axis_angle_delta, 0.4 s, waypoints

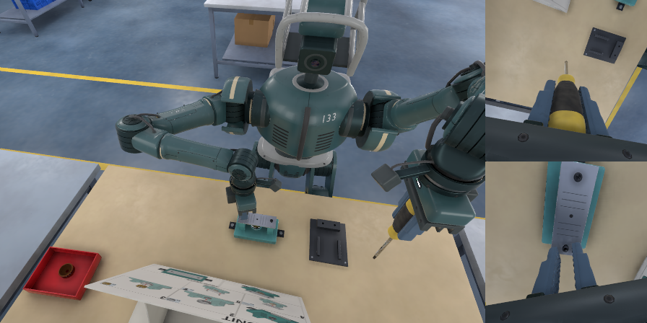R 329 -141 92, 1 0 -100, 93 37 0, 17. L 480 159 380, -1 0 -100, -100 -5 1, 29. Base. Camera 758 -59 790, -66 -13 -74, -18 98 -1

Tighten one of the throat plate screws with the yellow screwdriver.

right position: -0.2 -4.0 2.9; rotation: 0.80 0.15 -0.58 8.1; gripper: 6.0
left position: -0.9 -1.2 -0.8; rotation: -0.01 0.00 -1.00 3.9; gripper: 0.0
